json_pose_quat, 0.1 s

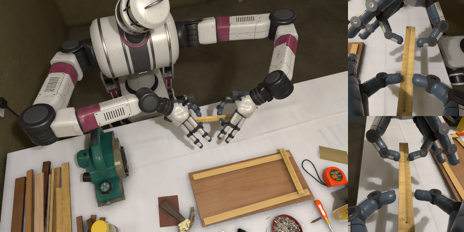R 556 166 112, 21 79 -58, 98 -17 11, 27, tips 0 -25 128, 23 100 131, 0 20 129, -23 100 131. L 569 228 119, -9 -72 -68, -99 15 -3, 15, tips 0 19 129, 23 -85 142, 0 -14 131, -23 -86 141. Camera 973 -46 873, -52 13 -85, 27 96 -2
{"right": {"position": [0.556, 0.166, 0.112], "rotation": [0.254, -0.665, -0.591, -0.380], "gripper": 0.027, "thumb": [0.000, -0.025, 0.128], "index": [0.023, 0.100, 0.131], "middle": [0.000, 0.020, 0.129], "ring": [-0.023, 0.100, 0.131]}, "left": {"position": [0.569, 0.228, 0.119], "rotation": [0.294, 0.592, -0.700, 0.269], "gripper": 0.015, "thumb": [0.000, 0.019, 0.129], "index": [0.023, -0.085, 0.142], "middle": [0.000, -0.014, 0.131], "ring": [-0.023, -0.086, 0.141]}}

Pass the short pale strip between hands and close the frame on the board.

{"right": {"position": [0.556, 0.165, 0.111], "rotation": [0.254, -0.665, -0.590, -0.381], "gripper": 0.023, "thumb": [0.000, -0.022, 0.128], "index": [0.023, 0.103, 0.129], "middle": [0.000, 0.018, 0.130], "ring": [-0.023, 0.103, 0.129]}, "left": {"gripper": 0.001, "thumb": [0.000, 0.015, 0.127], "middle": [0.000, -0.008, 0.128]}}
